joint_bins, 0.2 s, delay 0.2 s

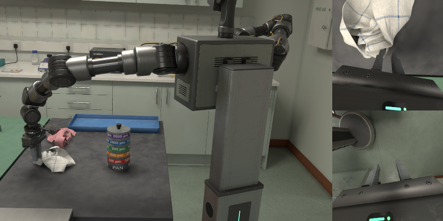R joints 118 46 -117 134 -72 9 100, 400 -300 291, 0 0 -100, 96 -26 0, 44. L joints 67 78 -110 61 -45 19 -46, 350 728 50, 9 -7 -99, -79 60 -11, 22. Torso joints 897. Base. Camera -1166 774 743, 87 -38 -30, -39 -92 5

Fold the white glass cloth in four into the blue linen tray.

128 128 128 128 128 128 128 102 127 127 128 127 129 129 130 35 128 128 128 128
